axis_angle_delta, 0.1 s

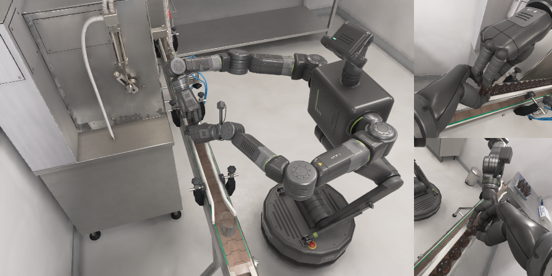R 600 -150 1018, 0 0 -100, -25 97 0, 16, tips 15 31 124, 24 61 125, 7 62 126, -10 42 56, -22 42 51. L 596 -145 974, 0 -81 -59, -100 0 0, 25, tips 15 -30 124, 24 -70 125, 6 -69 125, -10 -43 56, -22 -42 51. Camera 757 784 1884, -15 -68 -72, -97 26 -4

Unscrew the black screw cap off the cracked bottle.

right position: 0.0 0.0 0.0; rotation: -0.91 0.16 -0.37 0.2; gripper: 0.1; thumb: -0.2 0.5 -0.1; index: 0.0 -0.2 -0.1; middle: 0.0 -0.4 -0.2; ring: 0.0 0.0 0.0; little: 0.0 0.0 0.1
left position: 0.0 0.0 0.0; rotation: -0.82 -0.03 -0.57 0.1; gripper: 1.0; thumb: 0.4 -3.5 -1.6; index: -0.2 1.9 -0.5; middle: -0.1 1.7 -0.7; ring: 0.0 0.0 0.0; little: 0.0 0.0 0.0
